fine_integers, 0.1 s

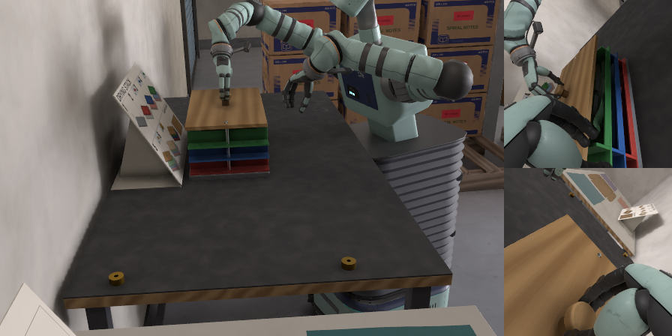R 585 -31 1011, 2 -1 -100, 41 91 0, 28, tips 13 18 105, 17 59 105, 4 59 104. L 471 203 1021, 17 -6 -98, -25 96 -10, 28, tips 13 -19 104, 18 -59 105, 3 -59 105. Base. Camera 1120 1454 1444, -35 -85 -39, -92 39 -3
58495,-3087,101087,6474,30500,-110,2813,1283,1826,10452,1721,5873,10527,421,5926,10448,47054,20266,102126,-3937,29528,-1254,2755,1252,-1906,10446,1752,-5911,10488,333,-5930,10506,0,0,0

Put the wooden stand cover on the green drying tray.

58411,-3043,100936,6476,30492,-109,1285,1539,4234,9745,1648,4361,10108,467,5055,10089,47024,20255,102143,-3934,29525,-1236,2750,1265,-1881,10448,1749,-5917,10486,340,-5881,10502,-6,-7,0
